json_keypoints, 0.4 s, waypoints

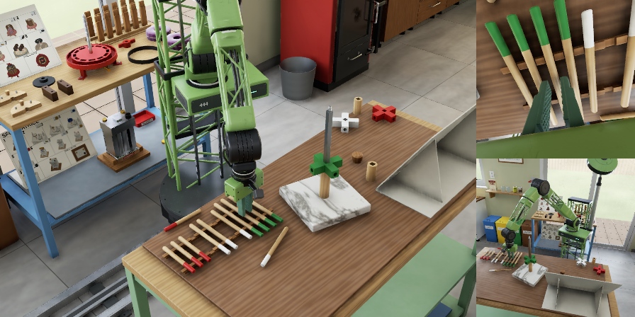R 886 -207 853, 0 0 -100, 34 -94 0, 17. Base. Camera 2073 -717 1972, -75 31 -58, 41 91 -4
{"arm": {"points": [886.9, -206.8, 973.0, 880.0, -189.5, 853.0, 892.7, -224.4, 853.0]}, "base": [0.0, 0.0, 0.000]}

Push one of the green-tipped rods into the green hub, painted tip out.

{"arm": {"points": [887.3, -206.8, 955.4, 880.5, -189.6, 835.4, 893.3, -224.5, 835.4]}, "base": [0.1, 0.0, 0.000]}
